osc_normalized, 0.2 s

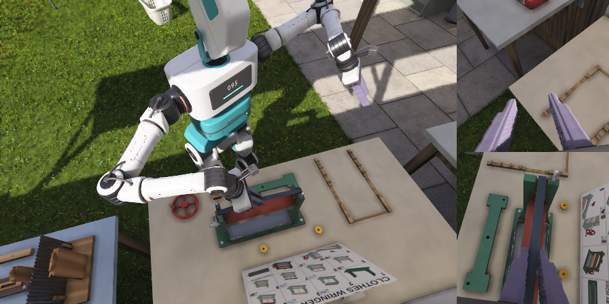R 470 -185 265, 22 41 -88, 89 -46 0, 15. L 482 401 347, 54 30 -79, 50 -87 0, 49. Base. Camera 656 -399 1017, -46 30 -84, 66 75 -9

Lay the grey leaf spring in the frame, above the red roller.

[0.001, 0.003, -0.094, 0.000, 0.000, 0.000, 1.00, 0.000, 0.000, 0.000, 0.000, 0.000, 0.000, 0.23, 0.000, 0.000, 0.000]
